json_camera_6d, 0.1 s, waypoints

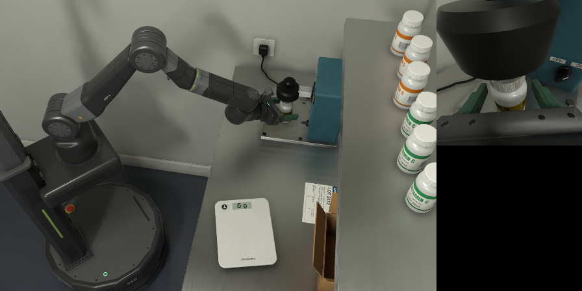R 253 -132 1608, 83 -7 55, 43 72 -55, 78. Camera 1278, -3 -60 -80
{"arm": {"position": [0.253, -0.132, 1.608], "rotation": [0.360, -0.691, -0.627, 0.428, 0.719, -0.547], "gripper": 0.078}}

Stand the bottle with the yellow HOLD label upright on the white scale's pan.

{"arm": {"position": [0.252, -0.132, 1.608], "rotation": [0.361, -0.690, -0.627, 0.428, 0.720, -0.546], "gripper": 0.046}}
